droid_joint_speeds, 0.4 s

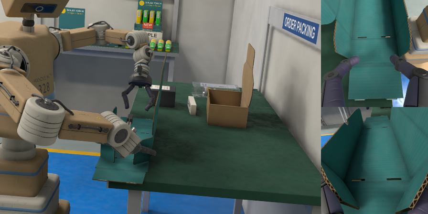R joints 76 56 -88 103 -30 34 151, 386 -123 819, -4 91 -41, 99 -2 -14, 126, tips 0 -90 136, 0 89 137. L joints 105 63 -98 103 -59 36 140, 393 244 857, -2 -68 -73, -100 2 0, 60, tips 0 39 147, 0 -38 147. Torso joints 352. Base. Camera 488 -1576 1347, 0 97 -26, 100 2 8

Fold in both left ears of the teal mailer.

[0.00, 0.00, 0.00, 0.00, 0.00, 0.00, 0.00, 0.00, 0.000, 0.000, 0.000, 0.000, 0.000, 0.000, 0.00, 0.00, 0.00, 0.00, 0.00, 0.00, 0.00, 0.00, 0.000, 0.127, -0.052, 0.000, -0.132, -0.048, 0.000, 0.000, 0.000, 0.000]
